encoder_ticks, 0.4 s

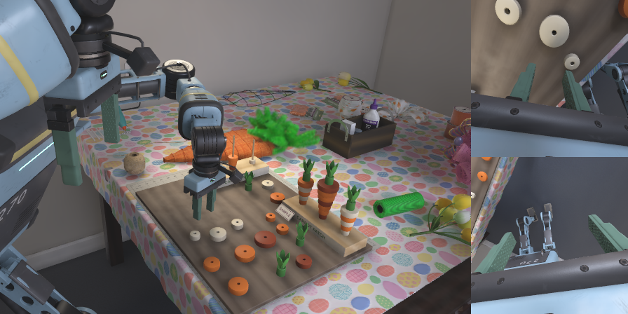R joints 159 43 -81 103 -50 115 -109, 378 -210 454, 0 0 -100, 0 -100 0, 110. L joints 121 48 -103 116 88 -81 37, 446 217 79, -4 2 -100, -51 -86 0, 41. Torso joints 374. Base. Camera 610 -663 704, -9 88 -46, 99 12 5
3853,2540,1123,3223,1474,3359,813,110,3429,2599,878,3370,3044,1126,2473,41,374,0,0,2048

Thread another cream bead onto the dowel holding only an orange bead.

3852,2540,1123,3224,1474,3358,814,110,3402,2556,876,3405,2999,1155,2580,41,375,0,0,2048
